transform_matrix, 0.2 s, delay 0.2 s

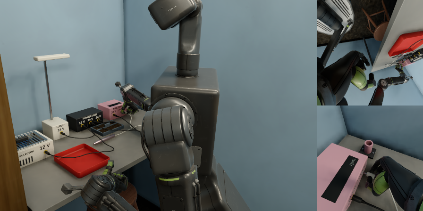R 438 -727 22, 45 -3 -89, -48 -85 -21, 2, tips 18 35 106, 18 58 108, 6 46 62, -10 43 56, -22 42 51. L 259 -32 98, 11 -97 19, 12 21 97, 14, tips 17 -27 106, 17 -67 107, 7 -44 74, -10 -41 66, -22 -39 59. Base. Camera -28 733 624, 16 -93 -33, -98 -18 2
right matrix: 0.749 -0.483 0.453 0.438 -0.527 -0.849 -0.034 -0.727 0.401 -0.213 -0.891 0.022; gripper: 0.002; thumb: 0.018 0.035 0.106; index: 0.018 0.058 0.108; middle: 0.006 0.046 0.062; ring: -0.010 0.043 0.056; little: -0.022 0.042 0.051
left matrix: 0.987 0.118 0.112 0.259 0.087 0.205 -0.975 -0.032 -0.138 0.972 0.192 0.098; gripper: 0.014; thumb: 0.017 -0.027 0.106; index: 0.017 -0.067 0.107; middle: 0.007 -0.044 0.074; ring: -0.010 -0.041 0.066; little: -0.022 -0.039 0.059
base: 0.000 0.000 0.000

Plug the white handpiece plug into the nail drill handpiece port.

right matrix: 0.749 -0.481 0.455 0.448 -0.525 -0.851 -0.035 -0.732 0.404 -0.212 -0.890 0.024; gripper: 0.000; thumb: 0.022 0.064 0.083; index: 0.025 0.029 0.084; little: -0.021 0.041 0.051
left matrix: 0.987 0.118 0.112 0.259 0.086 0.205 -0.975 -0.032 -0.138 0.972 0.192 0.098; thumb: 0.017 -0.026 0.106; index: 0.017 -0.068 0.107; middle: 0.007 -0.044 0.073; ring: -0.010 -0.041 0.065; little: -0.021 -0.039 0.059
